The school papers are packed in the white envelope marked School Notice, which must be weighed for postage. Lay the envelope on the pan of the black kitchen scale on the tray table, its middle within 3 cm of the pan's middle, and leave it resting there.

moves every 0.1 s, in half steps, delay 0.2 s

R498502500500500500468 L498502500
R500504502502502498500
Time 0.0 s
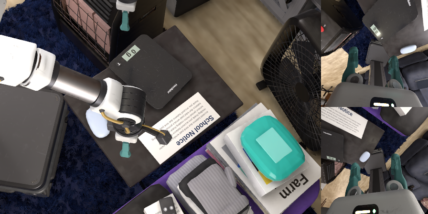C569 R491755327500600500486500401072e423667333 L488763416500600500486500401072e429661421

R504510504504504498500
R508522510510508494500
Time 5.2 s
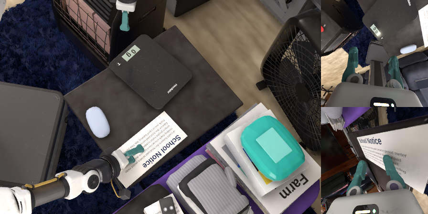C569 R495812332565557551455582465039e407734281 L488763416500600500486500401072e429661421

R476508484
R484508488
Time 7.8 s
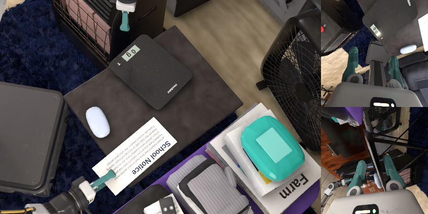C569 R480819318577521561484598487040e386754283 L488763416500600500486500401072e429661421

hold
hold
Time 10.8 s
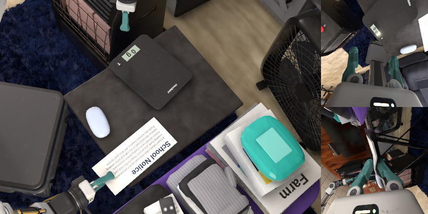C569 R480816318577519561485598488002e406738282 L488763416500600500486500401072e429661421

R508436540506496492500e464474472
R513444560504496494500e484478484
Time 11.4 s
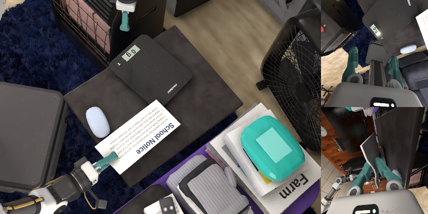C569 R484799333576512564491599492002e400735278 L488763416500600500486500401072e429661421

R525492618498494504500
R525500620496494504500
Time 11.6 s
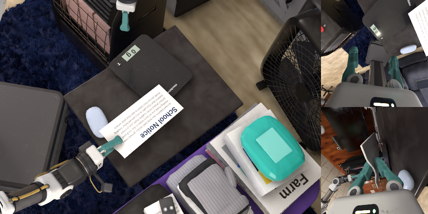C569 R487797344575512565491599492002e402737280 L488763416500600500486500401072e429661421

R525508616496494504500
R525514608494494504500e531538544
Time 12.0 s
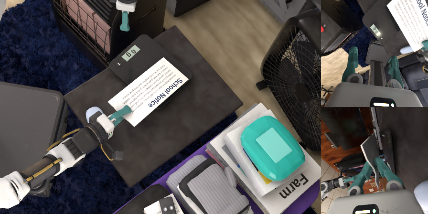C569 R492797366572516568489599489002e408745288 L488763416500600500486500401072e429661421

R513526562494498508500e508534536
R511526546494500508500e502530530
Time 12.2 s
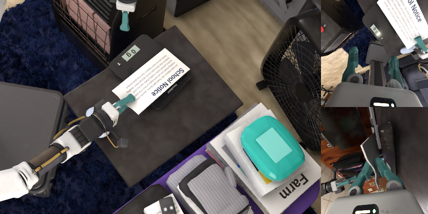C569 R494799374570519569487598487002e411749292 L488763416500600500486500401072e429661421

R506524530494500506500e500520522
R504518516e502508512
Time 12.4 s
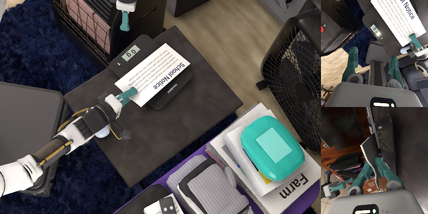C569 R495801379570522569485598485002e411752296 L488763416500600500486500401072e429661421

R502512508e502502504
Re500500498
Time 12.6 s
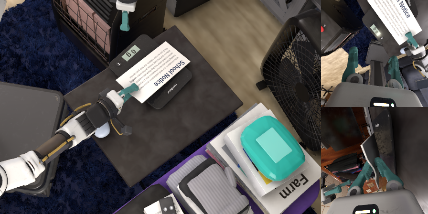C569 R495803381569524568483597483002e412753298 L488763416500600500486500401072e429661421

hold
hold
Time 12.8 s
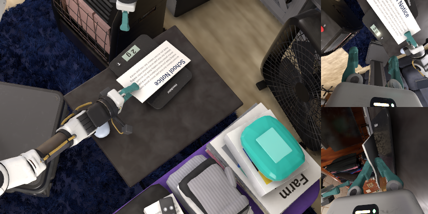C569 R495803381569524568483597483002e412753298 L488763416500600500486500401072e429661421

hold
Re512482494
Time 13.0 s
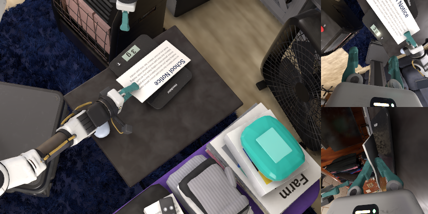C569 R495803382569524568483597483002e412753298 L488763416500600500486500401072e429661421

Re536454496
Re558430501
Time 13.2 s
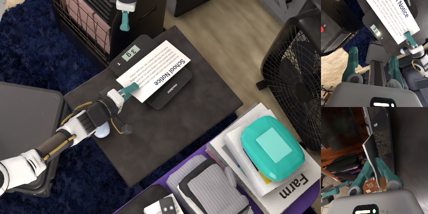C569 R495803382569524568483597483002e413752298 L488763416500600500486500401072e429661421

Re566418511
Re566416523
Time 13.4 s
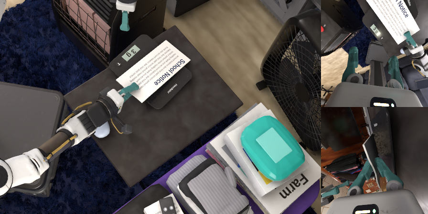C569 R495803381569524568483597483002e418747298 L488763416500600500486500401072e429661421

Re564414535 L498500500
Re561416547
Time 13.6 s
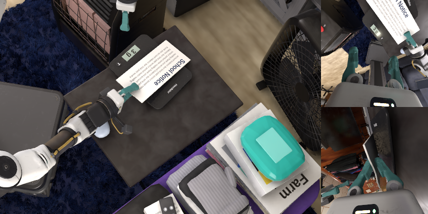C569 R495803381569524568483597483002e421743299 L488763416500600500486500401072e429661421

R502504500496502502540e549428547
R502506500492502506540e528446528
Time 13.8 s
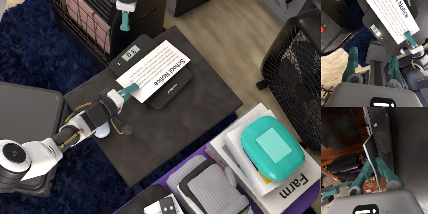C569 R495803381569524568483597483002e430733305 L488763416500600500486500401072e429661421

R502510500488502512540
R500516500480500520540
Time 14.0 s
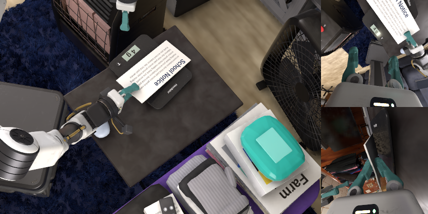C569 R496804381569525568482597482002e432730308 L488763416500600500486500401072e429661421

R500518500476500524540e518442518
R496520500472500528540e520436526
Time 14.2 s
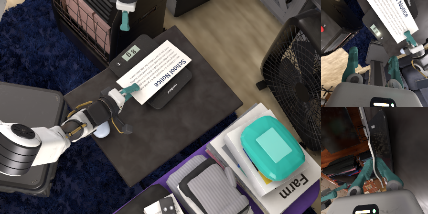C569 R496805381568533566476594477014e434726310 L488763416500600500486500401072e429661421

R492516496476500524520e516440524
R484510486484500516500e508450510
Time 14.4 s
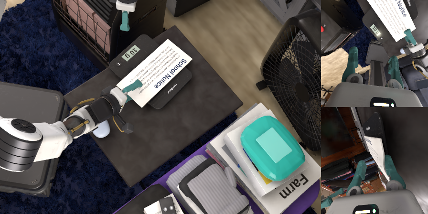C569 R496806381565542563470591471053e435724311 L488763416500600500486500401072e429661421

R478504478492500508500
R476492476496500504500
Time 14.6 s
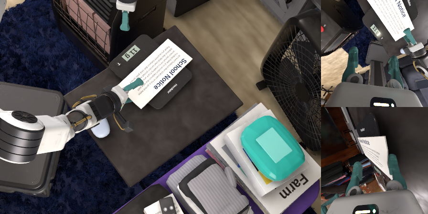C569 R494808380561552559463585463060e437718314 L488763416500600500486500401072e429661421

R478474476
R480450478
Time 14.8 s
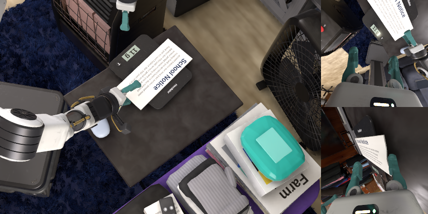C569 R492807378560554559461584462060e437715313 L488763416500600500486500401072e429661421

R480430480
R480414482e476406470
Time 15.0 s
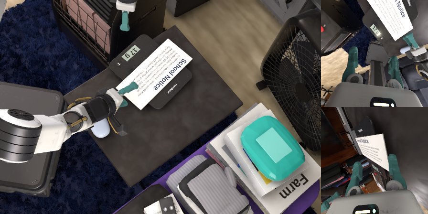C569 R490803376560555558461584462060e436710311 L488763416500600500486500401072e429661421

R480416482e472410474
R482432484
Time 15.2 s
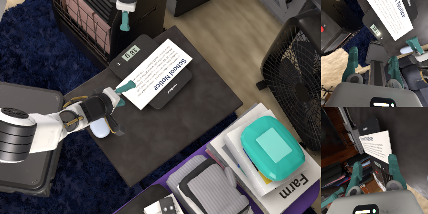C569 R488795374560555558461584462060e434703309 L488763416500600500486500401072e429661421

R488456492
R494480496
